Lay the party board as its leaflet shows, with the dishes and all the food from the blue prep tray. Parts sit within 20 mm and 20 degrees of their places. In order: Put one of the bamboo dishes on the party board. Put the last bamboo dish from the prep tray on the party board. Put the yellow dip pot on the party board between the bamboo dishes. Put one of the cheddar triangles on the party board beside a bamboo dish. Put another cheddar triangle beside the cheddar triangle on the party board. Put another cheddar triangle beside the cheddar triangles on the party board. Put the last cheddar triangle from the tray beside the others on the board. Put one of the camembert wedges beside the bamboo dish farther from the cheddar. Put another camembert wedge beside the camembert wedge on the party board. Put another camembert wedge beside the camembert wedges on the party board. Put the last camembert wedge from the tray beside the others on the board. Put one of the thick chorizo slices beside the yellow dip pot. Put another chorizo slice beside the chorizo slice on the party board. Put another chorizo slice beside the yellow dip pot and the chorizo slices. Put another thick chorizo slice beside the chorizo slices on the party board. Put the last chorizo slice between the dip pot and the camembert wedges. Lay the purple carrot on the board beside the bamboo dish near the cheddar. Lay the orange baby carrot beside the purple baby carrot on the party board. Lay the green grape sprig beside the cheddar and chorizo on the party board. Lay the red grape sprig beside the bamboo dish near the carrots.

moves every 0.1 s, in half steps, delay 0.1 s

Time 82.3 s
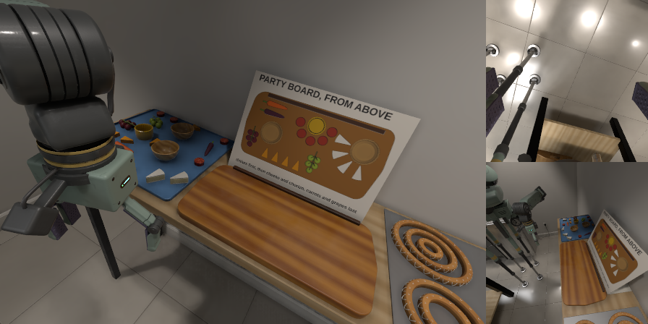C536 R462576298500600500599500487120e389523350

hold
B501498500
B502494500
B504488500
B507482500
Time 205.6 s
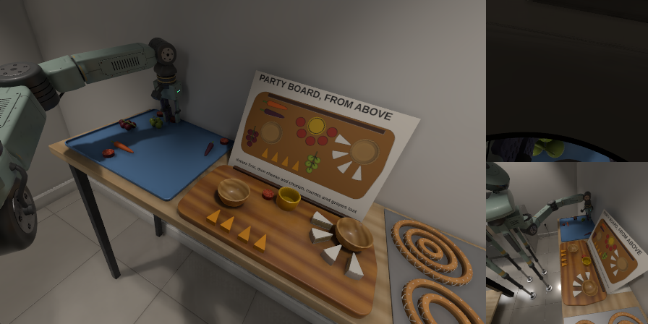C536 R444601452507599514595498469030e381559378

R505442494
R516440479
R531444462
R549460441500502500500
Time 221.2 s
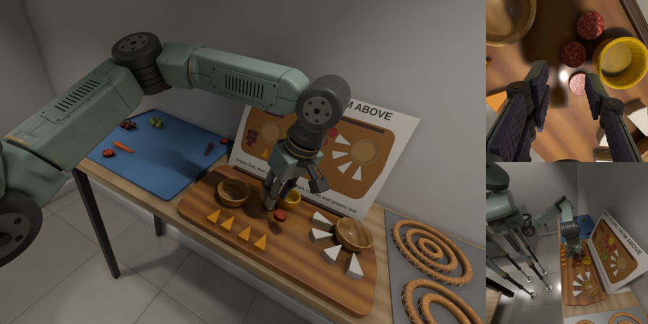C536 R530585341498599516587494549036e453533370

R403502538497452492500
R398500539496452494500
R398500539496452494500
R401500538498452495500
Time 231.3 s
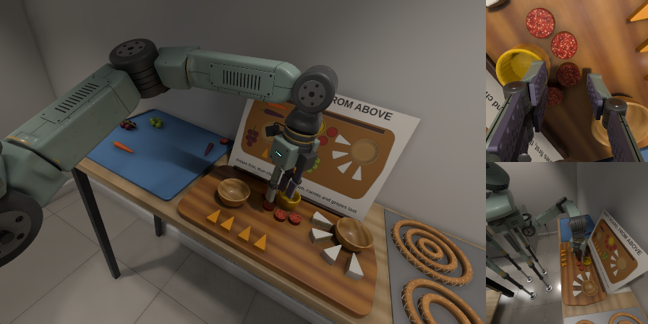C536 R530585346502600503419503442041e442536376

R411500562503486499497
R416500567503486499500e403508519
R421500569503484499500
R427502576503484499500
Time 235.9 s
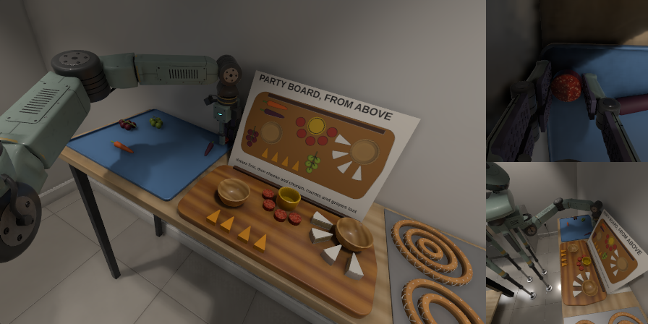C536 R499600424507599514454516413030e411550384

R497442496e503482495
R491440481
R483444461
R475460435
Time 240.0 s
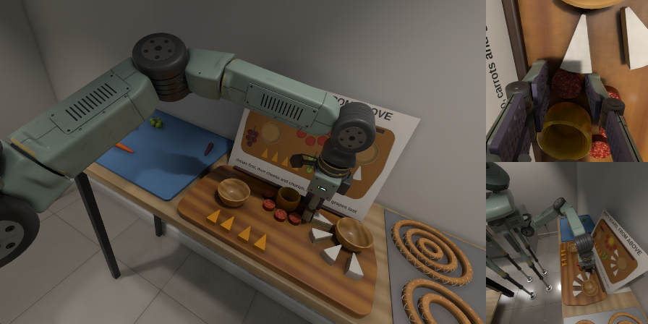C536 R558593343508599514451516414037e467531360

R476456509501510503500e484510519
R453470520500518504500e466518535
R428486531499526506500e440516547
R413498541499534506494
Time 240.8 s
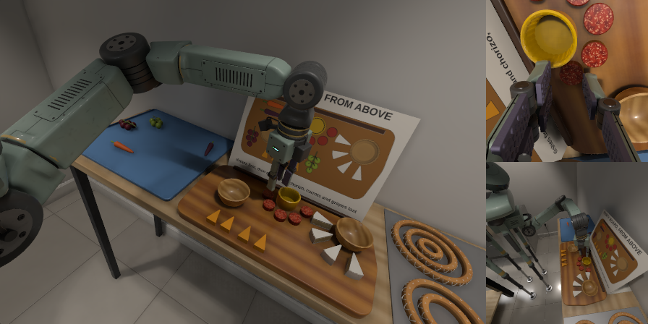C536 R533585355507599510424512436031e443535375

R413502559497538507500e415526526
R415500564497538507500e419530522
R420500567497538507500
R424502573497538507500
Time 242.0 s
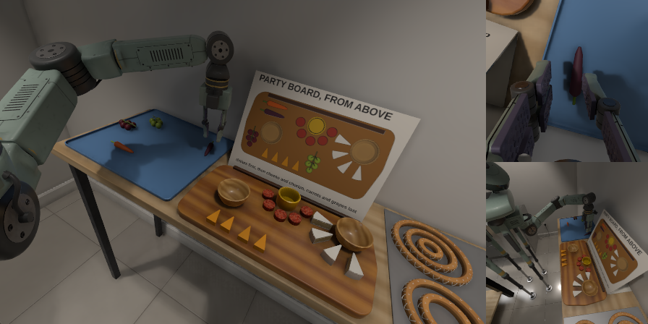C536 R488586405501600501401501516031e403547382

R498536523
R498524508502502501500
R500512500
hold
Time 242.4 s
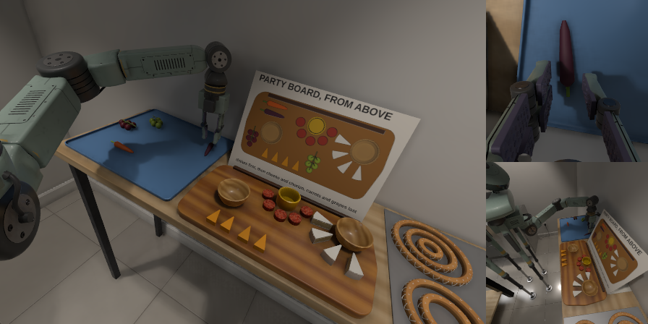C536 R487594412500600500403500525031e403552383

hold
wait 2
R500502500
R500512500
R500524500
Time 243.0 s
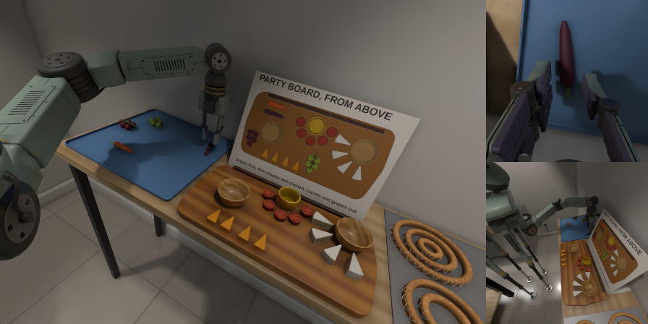C536 R487594412500600500403500525031e403552383

R499534502
R499536502
R500528500
R501516498
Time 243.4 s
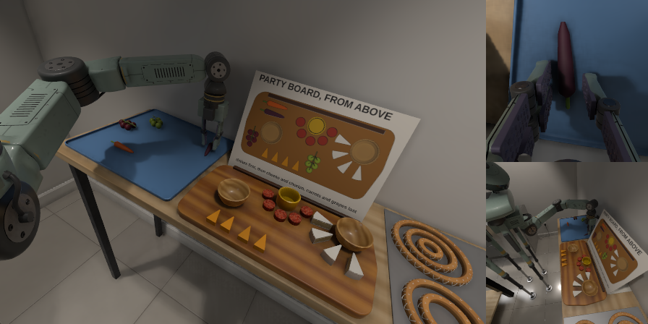C536 R487600412500600500403500524031e403555384

R500506500
hold
R500500500500500500480
hold
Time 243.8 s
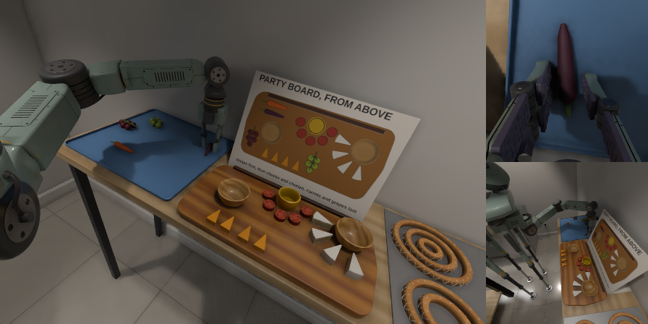C536 R487603412500600500403500524031e402556384

hold
hold
hold
hold
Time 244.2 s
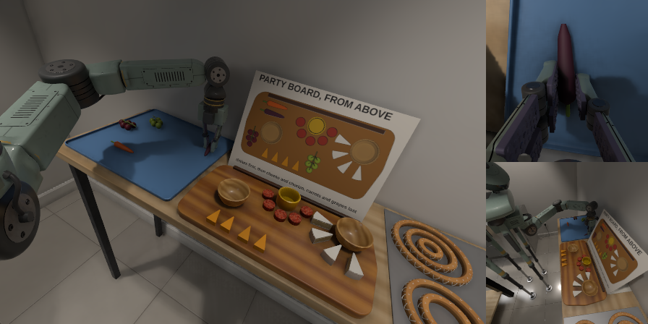C536 R487603412500600500403500524016e402556384

R500500500500500500494
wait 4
R501488498
R503472495500496500500
R507454479500482500500
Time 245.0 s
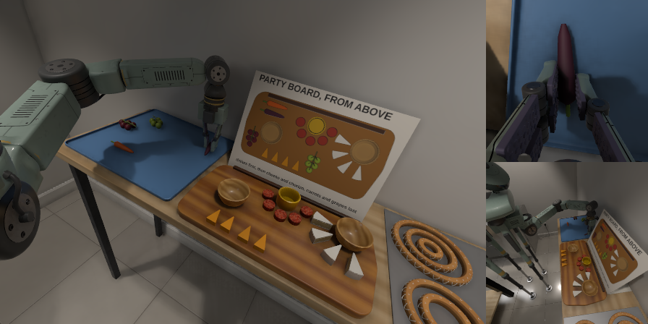C536 R487601412500600500403500524016e402556384

R516442461500470500500
R523440447500458500500
R525444437499450502500
R527462433499448502500
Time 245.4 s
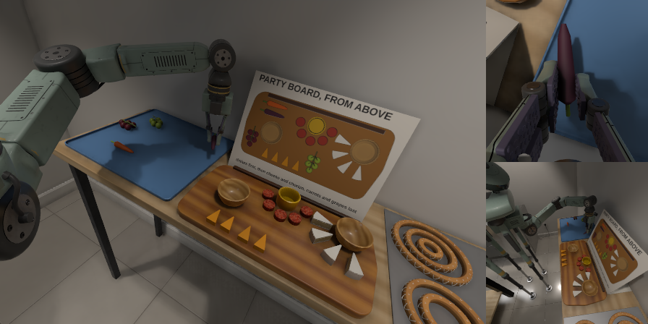C536 R491589402500600501400500498016e404548382

R528480431498446499500
R528492431498444499500e516480494
R529498434498446499500
R529508432498446499500
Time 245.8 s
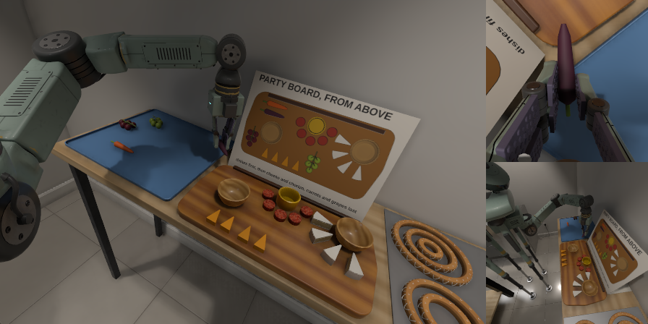C536 R497584387500600500409500458016e408541380

R527518433500446500500
R526532435500446500500
R527544438498448499500
R521548450498458499500
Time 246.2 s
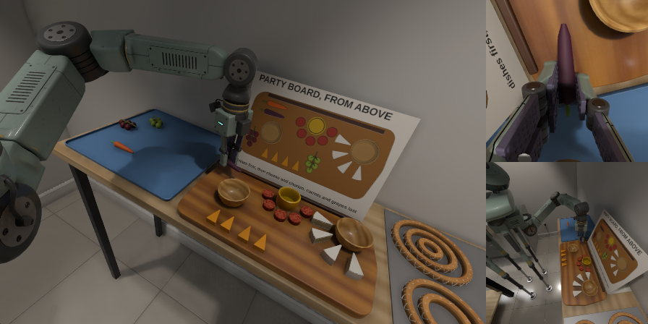C536 R503590373500600501434500425016e413536379

R513542467500472500500
R506530483500486500500e506510505
R503516495
R500506500498498499500
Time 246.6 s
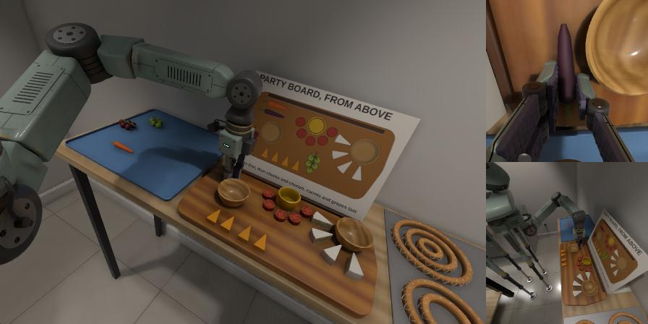C536 R506598366500600500448500414016e417536379

R500502500
hold
hold
R500500500500500500514
R500500500500500500506
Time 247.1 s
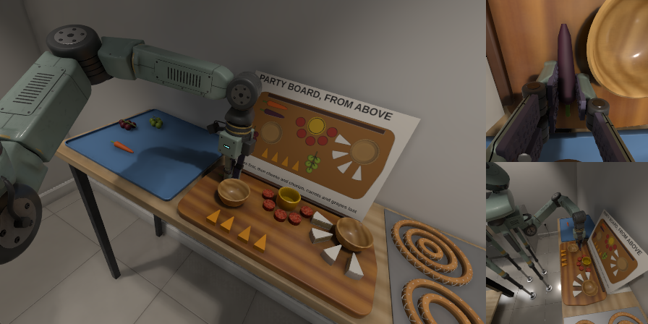C536 R506598366500600500449500414016e417537379

hold
hold
R500496500
R500490500
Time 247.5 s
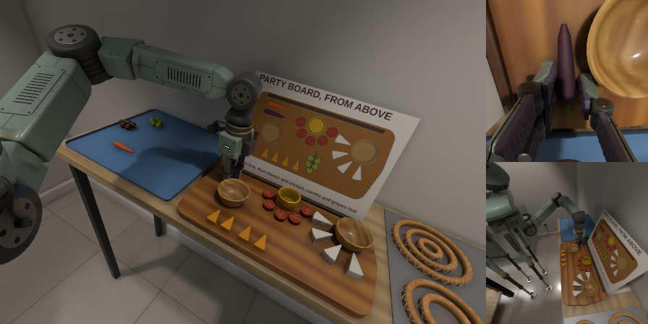C536 R506598366500600500449500414022e417537379

R497476501
R492458503e492506503
R472448509e475516506
R444452520e445506499
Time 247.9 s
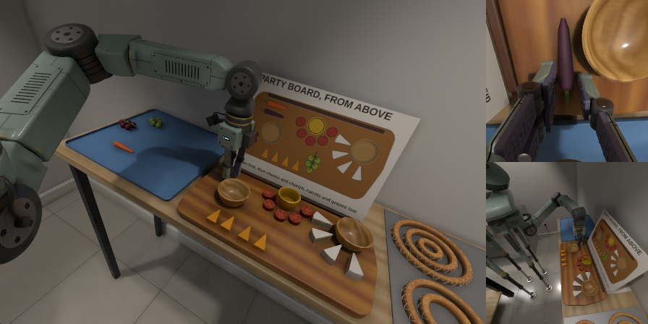C536 R505591367500600500449500414022e416536379

R421466527500498500500e422500492
R406482531
R401496533500498500506
R400500535
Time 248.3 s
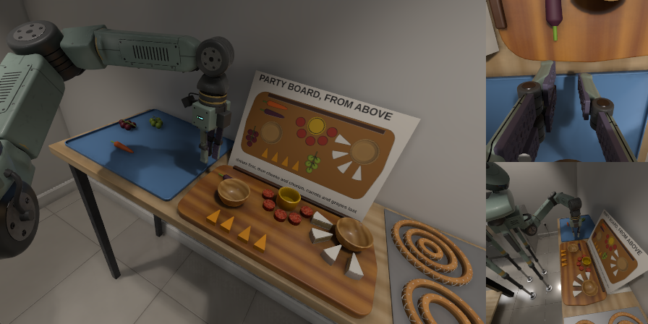C536 R486585373501600500450501414022e400538378

R401500533499498502500e410522476
R398502534e412524470
R397502536e413524464
R401500533499498502500
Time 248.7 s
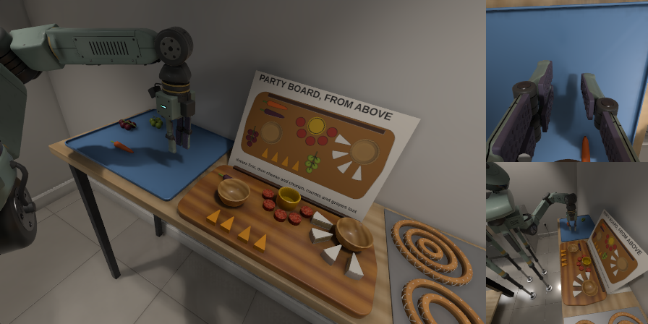C536 R464585380501600500451501413028e378542372

R398500534e420494440
R401502533501498503500
R401502533
R400502535500498500500
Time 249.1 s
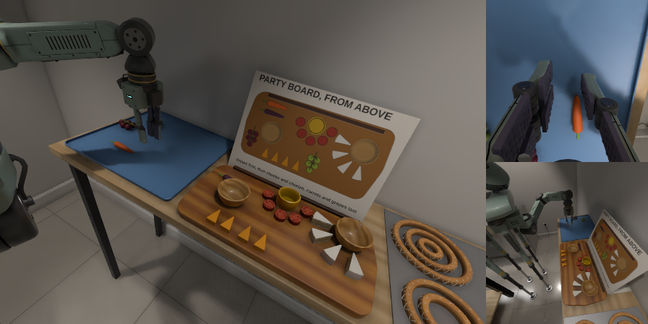C536 R442585388500600500452501412028e360544360

R408512532e449502443
R429528524499498502500e461494451
R453536516
R476536509
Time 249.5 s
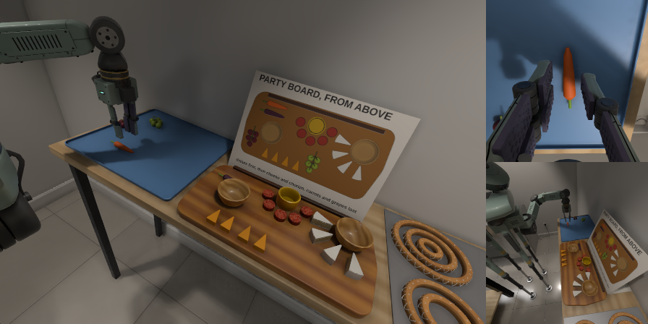C536 R423590394500600499453500412028e348547347

R494524504502500501500
R500512500
hold
hold
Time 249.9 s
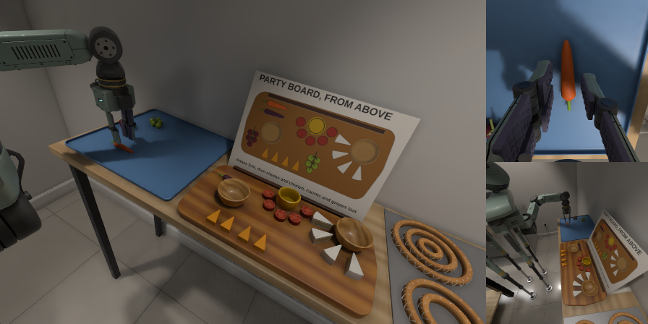C536 R422594394500600500453500412028e347549347

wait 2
R500502500
R500514500500502500500
R500526500
R500534500
R500536500
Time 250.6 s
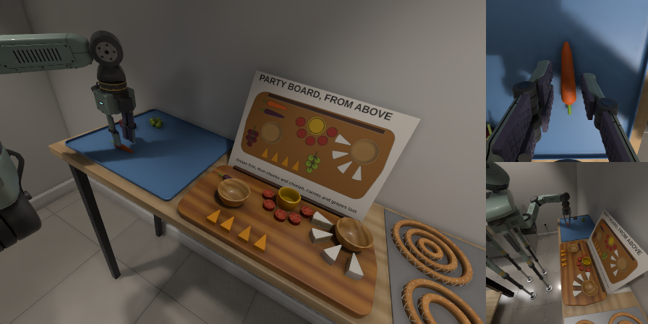C536 R422597394500600500453500412028e346550347

R501528498
R501516498
R500506500
hold
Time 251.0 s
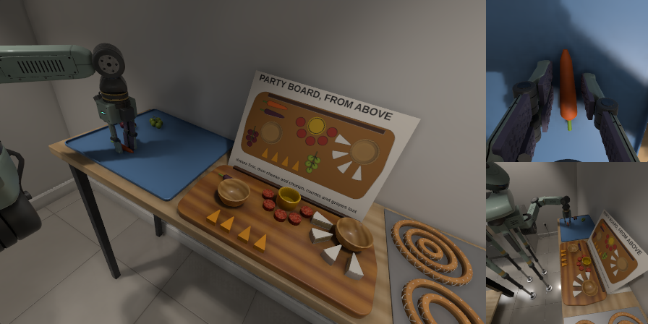C536 R422603394500600500453500412028e346552347

R500500500500500500481
hold
hold
hold
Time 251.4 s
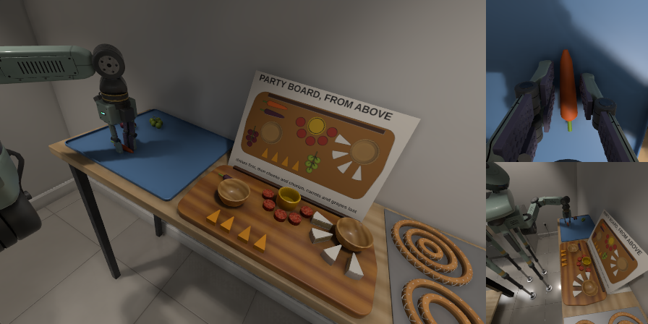C536 R422603394500600500453500412018e346553347

hold
hold
R500500500500500500495
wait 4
R500488500
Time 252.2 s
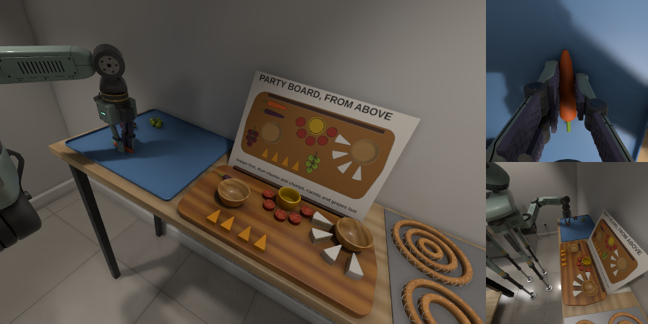C536 R422603394500600500453500412014e346553347

R500472500
R505454498
R518442495
R544440490
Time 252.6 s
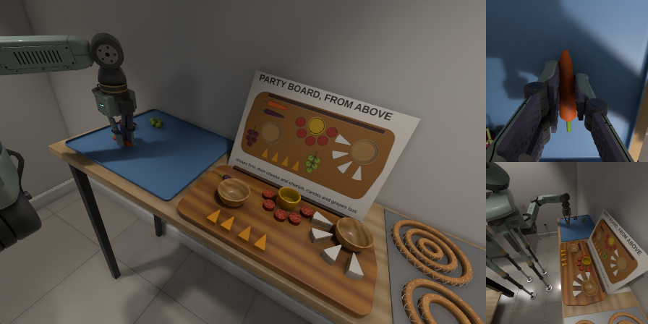C536 R424593394500600500453500412014e348547347

R572446483e547462537
R588464477500502500500e556466546
R599480473e563468549
R603492473e569472550
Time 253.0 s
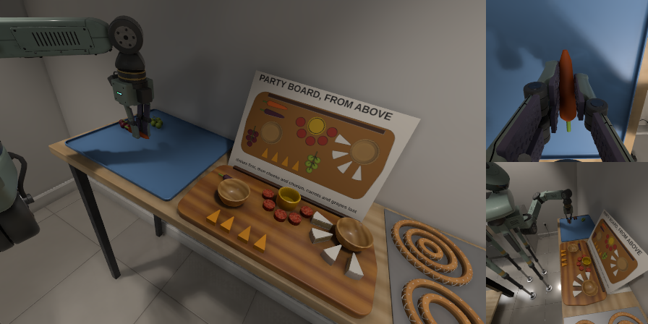C536 R443585389500600500452500412014e360539357

R602498475e573476547
R602500475e579476543
R600500474e582484543
R601500472e586510553
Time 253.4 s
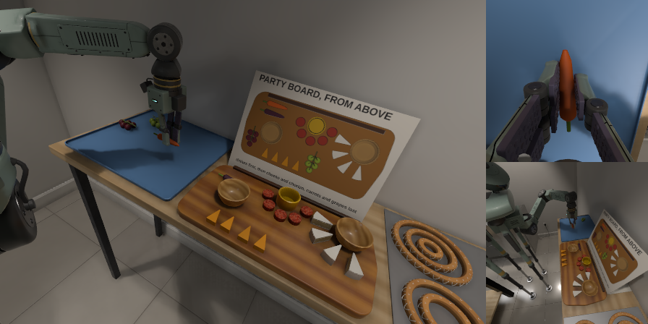C536 R463585384499600500452500412014e373535365

R600500474500502500500e592514549
R602502475e596498536
R601500472e595488522
R604500471
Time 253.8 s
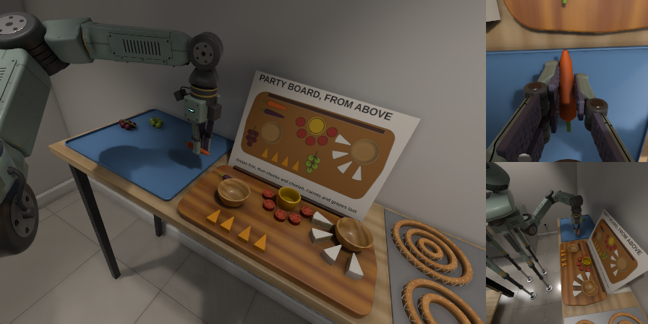C536 R488584377499600500451499413014e399534376

R603502473
R600508474
R590516478
R567530485
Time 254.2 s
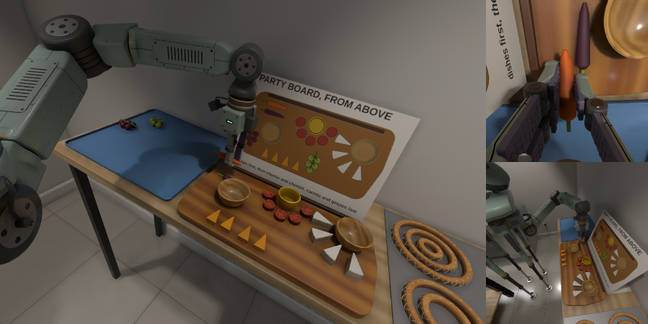C536 R508586372499600500451499413014e416532377

R540544490501502498500
R520550496e514528513
R504546500
R500532500
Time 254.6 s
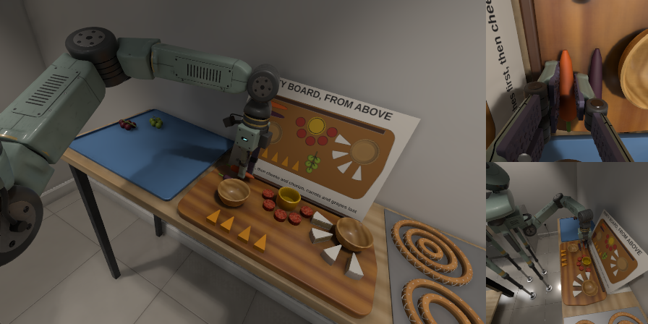C536 R516596370499600500450500413014e426537379

R497516501
R498506499
R500502500
hold
hold
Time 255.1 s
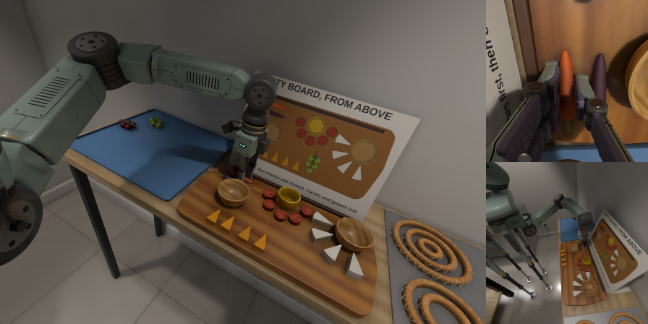C536 R516598370500600500450500413014e426538380

R500500500500500500514
R500500500500500500506
hold
hold
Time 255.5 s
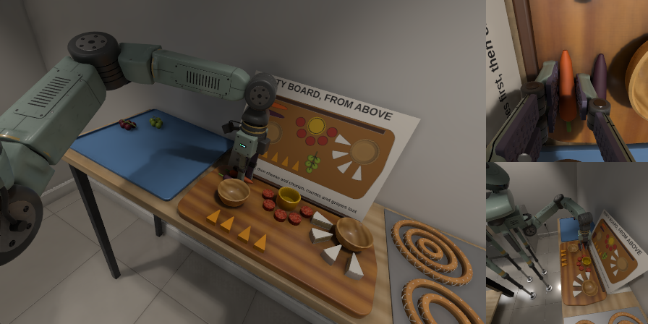C536 R516598370500600500450500413019e426538380

R500496500
R500490500
R500476500
R499458502
